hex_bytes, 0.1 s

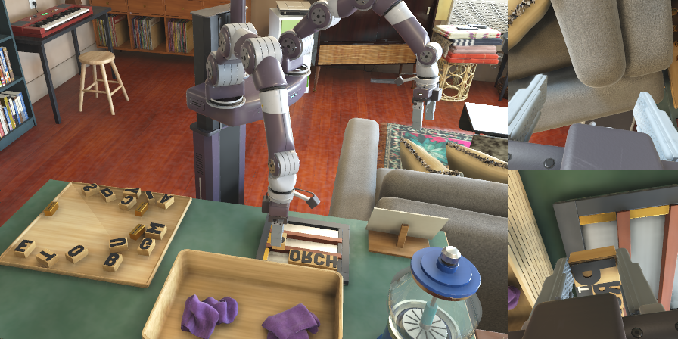R 87 795 915, -1 100 -6, 15 6 99, 49. L 585 637 1326, 12 99 -10, -64 0 -77, 94. Base. Camera 895, 2 54 84, 100 -3 0

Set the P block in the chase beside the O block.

7F28098637FC80281B943800800800800800800000800800800
